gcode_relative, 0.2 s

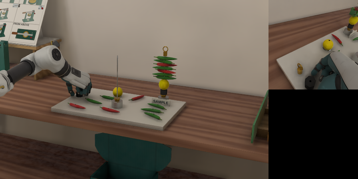R 584 -260 851, 41 24 -88, 50 -86 0, 22, tips 15 21 125, 15 73 125, 6 43 74, -10 41 66, -21 39 60. Base. Camera -836 -1057 1380, 88 36 -30, 38 -92 2

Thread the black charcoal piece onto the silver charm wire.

G91 G1 X-0.4 Y0.9 Z1.4 A0.0 B0.0 C0.0 S14.6
M100 (thumb) 0.0 6.0 -0.1
M100 (index) 0.2 -5.2 -0.3
